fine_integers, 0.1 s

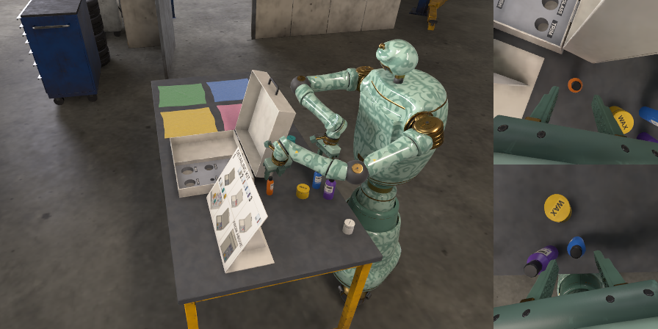R 351 5 132, 17 3 -99, 18 -98 0, 59. L 589 17 127, 5 -34 -94, -99 -14 0, 55. Base. Camera 1033 1200 1160, -21 -76 -61, -97 25 1
35065,492,13200,-31070,-2815,-2623,5924,58901,1687,12667,21810,-18942,3813,5502,0,0,0

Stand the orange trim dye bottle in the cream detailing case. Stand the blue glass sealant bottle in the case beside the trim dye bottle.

35163,392,12705,-31070,-2814,-2622,5924,58895,1543,12108,21813,-18935,3811,5502,1,8,-2
